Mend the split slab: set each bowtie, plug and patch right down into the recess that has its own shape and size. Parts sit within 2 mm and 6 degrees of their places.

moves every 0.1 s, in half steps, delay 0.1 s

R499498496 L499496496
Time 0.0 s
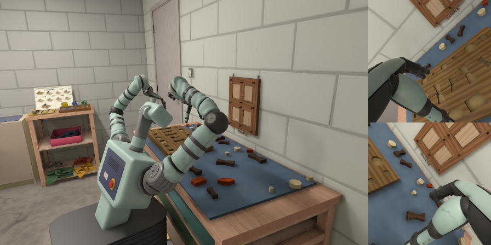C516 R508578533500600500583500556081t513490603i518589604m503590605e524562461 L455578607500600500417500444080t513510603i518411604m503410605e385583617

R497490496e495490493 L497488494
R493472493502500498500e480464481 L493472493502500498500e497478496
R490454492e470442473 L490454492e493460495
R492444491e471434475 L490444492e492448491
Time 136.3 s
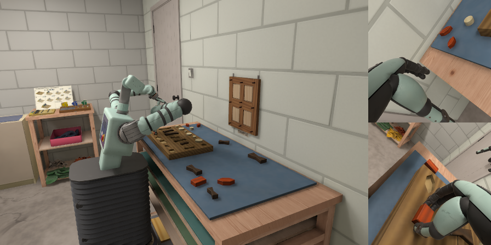C516 R443630648500600500479500598029t513517604i518558605m504559605e495568569 L450608741500600499401500486080t513510603i518411604m503410605e357571718

R500480498t500498500i500501500m500502500
R496472503t500500499m500500499
R495478515t500501500m500499500
R493488528t500502500i500501500m500501500
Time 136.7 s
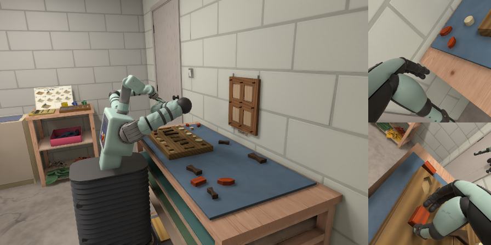C516 R443626648500600500479500598033t513515604i518560605m503561605e494565569 L450608741500600499401500486080t513510603i518411604m503410605e357571718

R494494523
R498498511502498500500e496498509
R498504500e497500505
R499508496i499501500e504510501
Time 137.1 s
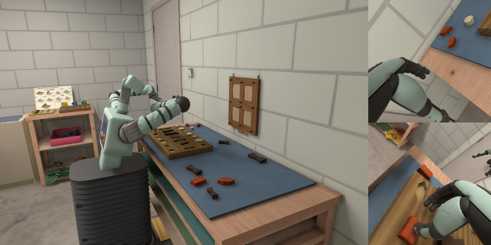C516 R443625653500600500478500598032t513516604i518561605m503561605e492565573 L450609741500600499401500486080t513510603i518411604m503410605e357571718

R499510496
R500512498
R500514500t500500501
R502518500
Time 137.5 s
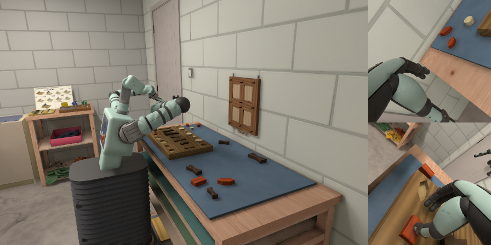C516 R443627653500600500478500597032t513517604i517561605m503562605e492566574 L450608741500600499401500486080t513510603i518411604m503410605e357572718

R502520500t500501501
R502524500
hold
hold
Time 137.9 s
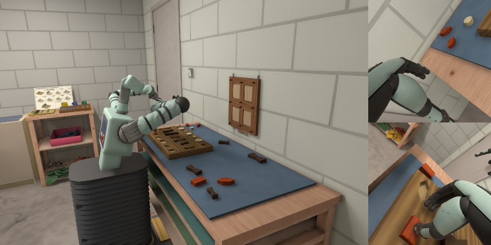C516 R442627653500600499478501598032t512517604i517562605m503562605e492566574 L449608740500600499401500486080t513510603i518411604m503410605e357571718

R515496491502502500500t500497501i500503500m500503500
R529472480504506501500t500499501i500501500m500502500
R554464461506514501500t500498501
R574474439504520499500
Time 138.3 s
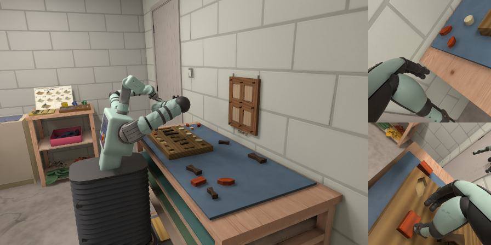C516 R446625652500600499480501598035t513515605i517563605m503563605e493565570 L450609741500600499401500486080t513510603i518411604m503410605e357572718

R582488431502522500500t500500499
R587494432502524500500
R589498434502524500500
R589498434500524500500
